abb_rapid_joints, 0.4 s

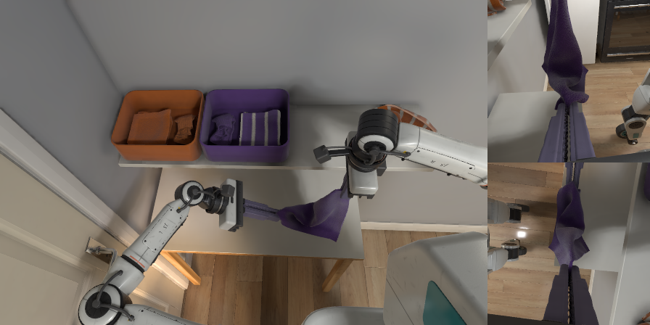R joints 118 4 -83 77 -66 102 -11, 412 42 1198, 4 2 -100, 100 -4 4, 3. L joints 92 80 -98 108 -38 62 -73, 408 209 1050, 4 -82 -57, -100 -8 5, 5. Torso joints 404. Base. Camera 61 202 1923, 51 11 -86, 6 -99 -8
T_ROB_R: MoveAbsJ [118.3,3.6,-83.4,76.5,-65.9,102.3,-10.6], vmax, fine, tool0;
T_ROB_R: g_MoveTo 3.2;
T_ROB_L: MoveAbsJ [92.1,79.8,-98.1,107.7,-38.0,61.7,-73.1], vmax, fine, tool0;
T_ROB_L: g_MoveTo 4.5;
Set_torso [403.6];
Set_base [0.0,0.0,0.0];

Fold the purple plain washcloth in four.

T_ROB_R: MoveAbsJ [125.1,-5.8,-89.3,61.5,-59.2,107.7,-18.5], vmax, fine, tool0;
T_ROB_R: g_MoveTo 5.2;
T_ROB_L: MoveAbsJ [89.2,75.5,-103.7,104.2,-28.5,57.9,-89.1], vmax, fine, tool0;
T_ROB_L: g_MoveTo 6.0;
Set_torso [402.6];
Set_base [0.1,0.0,0.0];
